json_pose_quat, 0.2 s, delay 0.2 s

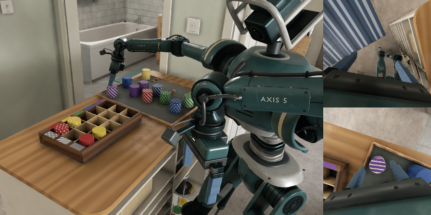R 415 -703 96, 24 -8 -97, -31 -95 0, 72. L 370 259 252, 0 0 -100, 0 -100 0, 110. Base. Camera 609 661 659, -30 -84 -46, -95 31 6
{"right": {"position": [0.415, -0.703, 0.096], "rotation": [0.020, 0.980, -0.154, 0.123], "gripper": 0.072}, "left": {"position": [0.370, 0.259, 0.252], "rotation": [0.000, -1.000, -0.001, 0.000], "gripper": 0.110}, "base": [0.000, 0.000, 0.000]}

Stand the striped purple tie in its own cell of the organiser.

{"right": {"position": [0.415, -0.702, 0.071]}}
